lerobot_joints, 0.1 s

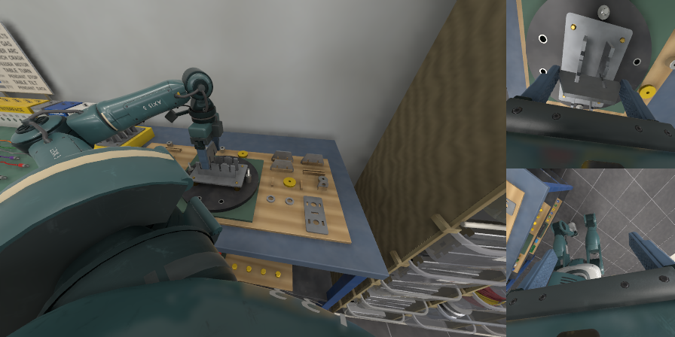R joints 124 46 -74 111 -49 116 -101, 303 -180 344, 0 0 -100, 0 -100 0, 110. L joints 100 106 -86 120 -85 103 -36, 270 480 128, 0 0 -100, 76 64 0, 89. Torso joints 351. Base. Head 49 40. Camera 85 64 439, 50 58 -64, 76 -65 0
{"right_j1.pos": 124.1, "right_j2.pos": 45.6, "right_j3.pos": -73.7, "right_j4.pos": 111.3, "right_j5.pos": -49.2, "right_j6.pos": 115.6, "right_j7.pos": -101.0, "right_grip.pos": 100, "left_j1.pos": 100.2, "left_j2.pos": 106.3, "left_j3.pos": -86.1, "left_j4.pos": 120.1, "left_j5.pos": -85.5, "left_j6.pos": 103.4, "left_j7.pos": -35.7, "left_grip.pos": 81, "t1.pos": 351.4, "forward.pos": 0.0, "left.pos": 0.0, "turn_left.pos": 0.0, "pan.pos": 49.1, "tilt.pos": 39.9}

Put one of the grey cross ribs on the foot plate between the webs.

{"right_j1.pos": 124.1, "right_j2.pos": 45.6, "right_j3.pos": -73.7, "right_j4.pos": 111.4, "right_j5.pos": -49.2, "right_j6.pos": 115.6, "right_j7.pos": -101.0, "right_grip.pos": 100, "left_j1.pos": 100.0, "left_j2.pos": 106.4, "left_j3.pos": -86.4, "left_j4.pos": 120.2, "left_j5.pos": -85.7, "left_j6.pos": 102.8, "left_j7.pos": -35.7, "left_grip.pos": 71, "t1.pos": 351.5, "forward.pos": -0.1, "left.pos": 0.1, "turn_left.pos": 0.0, "pan.pos": 49.0, "tilt.pos": 39.9}
